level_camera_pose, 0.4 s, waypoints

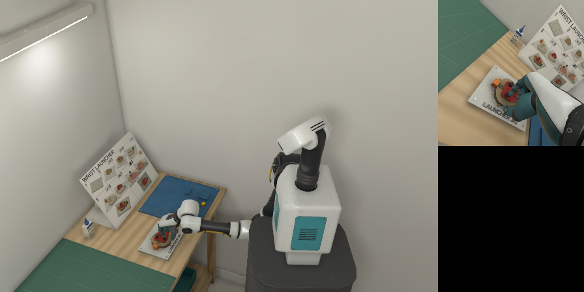R -216 1393 1207, -1 100 1, -93 -1 36, 13, tips 15 27 124, 15 67 126, 6 43 74, -10 40 66, -21 39 60. Base. Camera 1450, 0 59 80, 100 -1 0
R446848552499600501407499536013t500500500i500500500m500500500r500500500l500500500 B500500500

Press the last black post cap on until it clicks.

R447851552499600500407499536013i500500499
